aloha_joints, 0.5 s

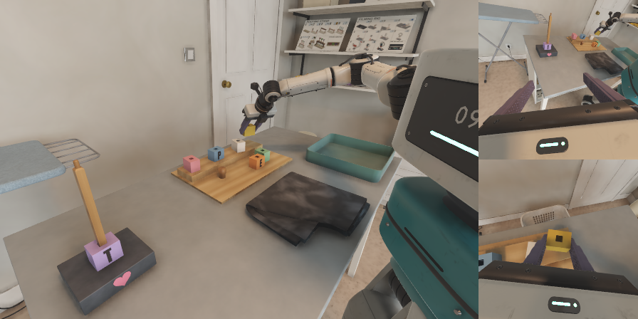R joints 64 100 -80 94 -126 56 73, 381 -752 911, 30 -57 -76, -89 -46 0, 53. L joints 7 61 22 102 -62 91 -30, 420 324 1052, 29 -82 -50, -80 -49 33, 128. Torso joints 346. Base. Camera 404 257 1254, 1 -90 -44, -100 -2 2
[0.119, 1.064, 0.392, 1.776, -1.081, 1.590, -0.531, 1.00, 1.111, 1.750, -1.389, 1.632, -2.204, 0.979, 1.282, 0.42, 0.346, 0.000, 0.000, 0.000]

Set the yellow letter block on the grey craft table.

[0.119, 1.064, 0.392, 1.775, -1.081, 1.590, -0.532, 1.00, 1.195, 1.766, -1.340, 1.850, -2.143, 0.989, 1.049, 0.31, 0.346, 0.000, 0.000, 0.000]
